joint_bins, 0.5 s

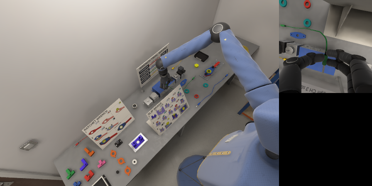R joints 104 30 -130 92 -66 11 51, 799 -277 996, -8 -14 -99, -16 98 -12, 3, tips 0 -14 158, 15 11 159, -15 13 161. Torso joints 869. Base. Camera 245 345 2245, 47 -26 -85, -67 -73 -14

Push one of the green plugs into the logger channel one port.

102 102 128 108 121 124 150 0 128 128 128 128 128 128 128 128 128 130 128 128 128
